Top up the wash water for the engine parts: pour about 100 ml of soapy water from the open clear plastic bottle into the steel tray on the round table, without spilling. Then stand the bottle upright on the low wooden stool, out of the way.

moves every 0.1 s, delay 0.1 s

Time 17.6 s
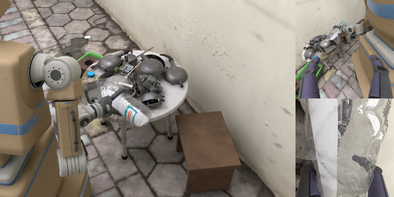C543 R480751516578517560506402520047t500463645i500527645e435733423 L348718521588545482472518406126t500575646i500426647e240701509

R499495500495500496500e488500501
R500495500496500497500e492500501
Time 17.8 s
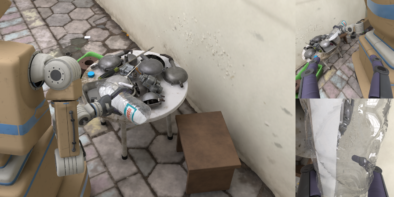C543 R479751516578518560504403524046t500464645i500526644e434733423 L348718521588545482472519406126t500575646i500426647e240701509

R500496500497500498500
R499496501498500498500
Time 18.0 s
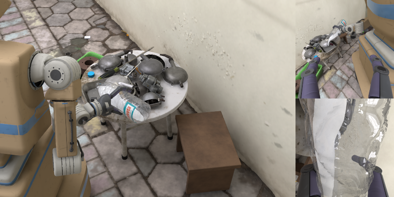C543 R480750517579517559501404527046t500464645i500526644e432733423 L348718521588545482472519406126t500575646i500426647e240701509

R499497501499500499500
R500498500
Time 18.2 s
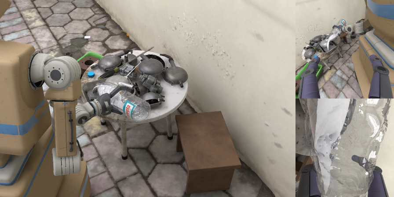C543 R479750517579517559499404528046t500464645i500526644e432733423 L348718521588545482472518406126t500575646i500426647e240701509

hold
hold
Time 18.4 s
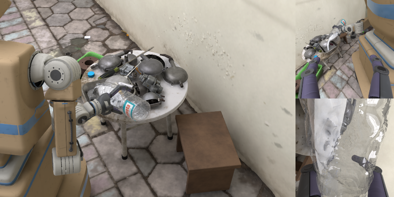C543 R479749517579517559499404528046t500464645i500526644e432733423 L348718521588545482472518406126t500575646i500426647e240701509

hold
hold
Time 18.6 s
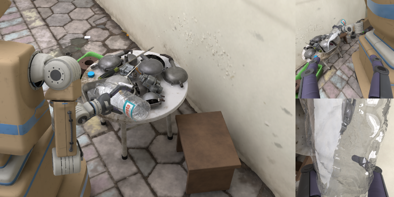C543 R479749517579517559499404528046t500464645i500526644e432733423 L348718521588545482472518406126t500575646i500426647e240701509

hold
hold
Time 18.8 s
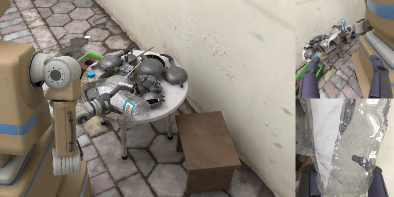C543 R479749517579517559499404528046t500464645i500526644e432733423 L348718521588545482472518406126t500575646i500426647e240701509

hold
hold
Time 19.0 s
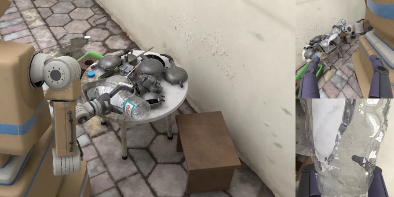C543 R479749517579517559499404528046t500464645i500526644e432733423 L348718521588545482472518406126t500575646i500426647e240701509

hold
hold
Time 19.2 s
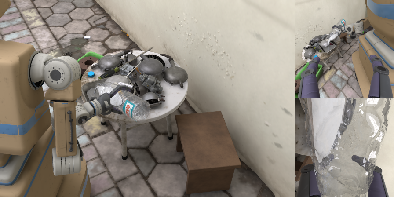C543 R479749517579517559499404528046t500464645i500526644e432733423 L348718521588545482472519406126t500575646i500426647e240701509

hold
hold
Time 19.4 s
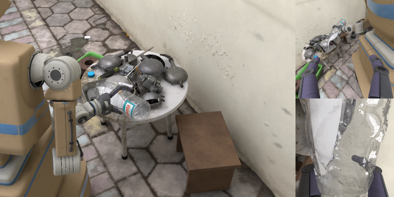C543 R479749517579517559499404528046t500464645i500526644e432733423 L348718521588545482472519406126t500575646i500426647e240701509

hold
hold
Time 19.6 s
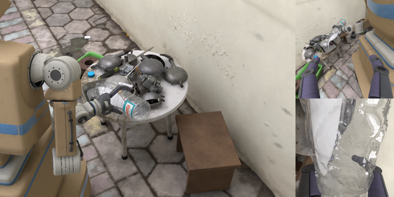C543 R479749517579517559499404528046t500464645i500526644e432733423 L348718521588545482472519406126t500575646i500426647e240701509

R501501498502500502500
R501503498504500504500
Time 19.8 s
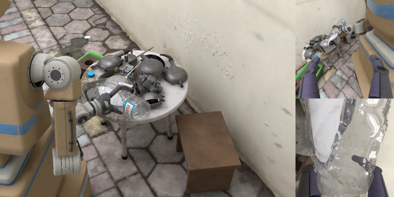C543 R479750517579517559500404528045t500464645i500526644e432733423 L348718521588545482472519406126t500575646i500426647e240701509

R501503498507500506500
R501503499511500509500
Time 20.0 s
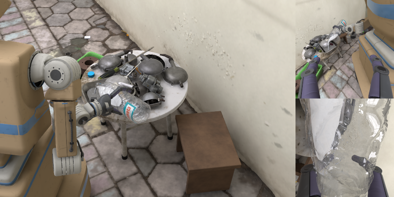C543 R479751517578517560503403524045t500464645i500526644e432733423 L348718521588545482472519406126t500575646i500426647e240701509

R502502499513500511500
R502500499514500512500
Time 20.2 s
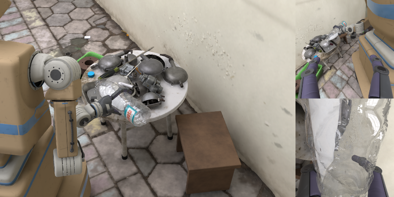C543 R480751517577517561510402515045t500464645i500526644e433733422 L348718521588545482472519406126t500575646i500426647e240701509

R503497499514500512500
R506495498514500512500
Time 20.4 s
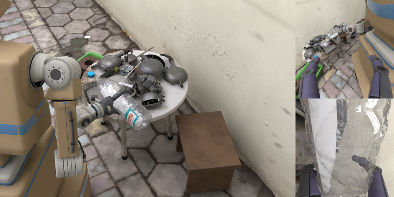C543 R480752516576517563519402504045t500464645i500526644e434732420 L348718521588545482472519406126t500575646i500426647e240701509

R509495498515501511500
R513496497516503510500
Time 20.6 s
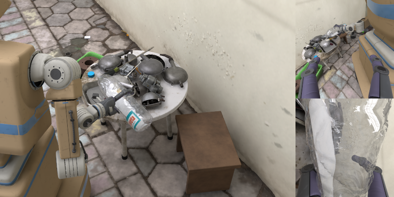C543 R482751516574517565527404494045t500464645i500526644e436731419 L348718521588545482472519406126t500575646i500426647e240701509

R516496496516503510500
R518496495515503510500
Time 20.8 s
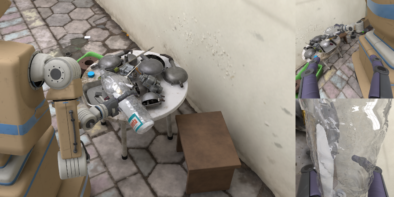C543 R486750515575513565535409478045t500464645i500526644e439730417 L348718521588545482472518406126t500575646i500426647e240701509

R519497494515504509500
R518497494515504509500
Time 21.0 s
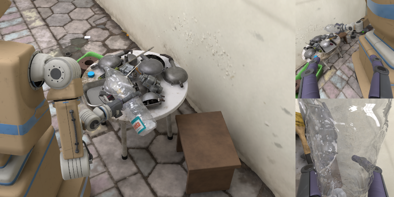C543 R489749514575512565540413470045t500464645i500526644e440730417 L348718521588545482472519406126t500575646i500426647e240701509

R520497495515504509500
R520497495515504509500
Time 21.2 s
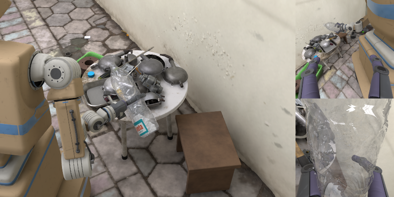C543 R494749513577508563545423456045t500464645i500526644e443729417 L348718521588545482472519406126t500575646i500426647e240701509

R521498495515505509500
R522498495515505509500e508501504
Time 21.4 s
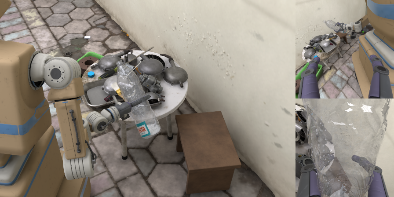C543 R497748512578507562548429448045t500464645i500526644e443729417 L348718521588545482472518406126t500575646i500426647e240701509

R523498495515505509500
R525498495515505509500
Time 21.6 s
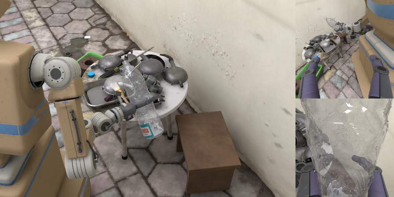C543 R502748511580505560550439438045t500464645i500526644e445729417 L348718521588545482472519406126t500575646i500426647e240701509

R527499495515506509500
R528500495515506509500
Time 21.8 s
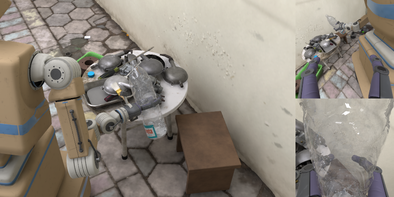C543 R508748510582503557551450430045t500464645i500526644e446730418 L348718521588545482472519406126t500575646i500426647e240701509

R530501494515506508500
R533502495514507507500
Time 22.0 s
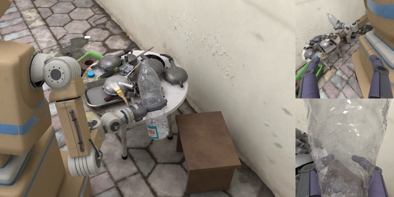C543 R516749508585501553550466421045t500464645i500526644e448731421 L348718521588545482472518406126t500575646i500426647e240701509

R536504496514507507500
R540505496514507508500
